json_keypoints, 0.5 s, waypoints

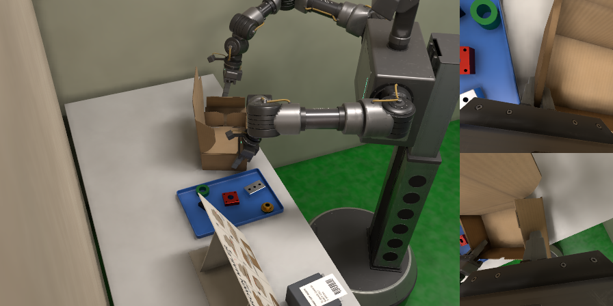R 621 -161 136, 18 25 -95, 15 -96 -23, 0. L 548 116 34, 40 4 -91, 11 -99 0, 9. Base. Camera 413 1512 1370, 8 -73 -68, -99 -12 1
{"right": {"points": [600.0, -191.2, 250.3, 619.7, -151.0, 138.5, 622.8, -170.3, 134.0]}, "left": {"points": [499.9, 110.9, 144.0, 549.8, 101.8, 34.3, 546.7, 130.6, 34.3]}, "base": [0.0, 0.0, 0.000]}

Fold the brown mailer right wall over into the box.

{"right": {"points": [595.2, -153.6, 254.8, 617.1, -128.0, 139.2, 619.8, -148.1, 137.0]}, "left": {"points": [500.0, 110.3, 144.3, 549.4, 105.3, 34.6, 547.3, 125.2, 34.5]}}
